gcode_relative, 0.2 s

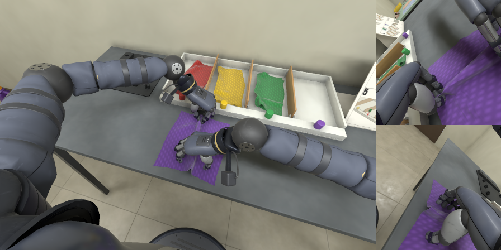R 355 93 12, 0 7 -100, -1 100 7, 65, tips 15 8 125, 21 88 125, 4 88 125, -13 89 121, -27 91 109. L 531 116 9, 3 -2 -100, -3 100 -2, 0, tips 13 -32 123, 20 -47 124, 4 -46 125, -13 -47 122, -28 -49 109. Base. Head 20 52. Camera 120 26 512, 58 21 -79, 34 -94 0

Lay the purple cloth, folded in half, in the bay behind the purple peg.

T1 G91 G1 X0.3 Y-6.2 Z-0.1 A0.0 B0.0 C0.0 S72.9
T1 M100 (thumb) -0.5 -1.4 -0.8
